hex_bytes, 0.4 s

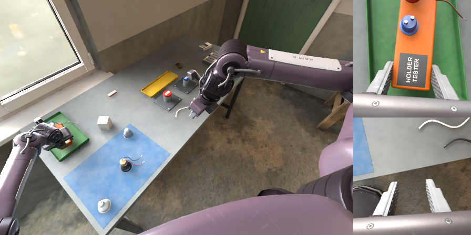R 81 479 414, -16 94 30, 71 -10 70, 42. L -552 688 397, -31 89 34, 74 0 68, 55. Base. Camera 725, 0 78 63, 100 0 0

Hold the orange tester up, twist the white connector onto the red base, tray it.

8008008008008008009E57A58028A680080080095E800800800
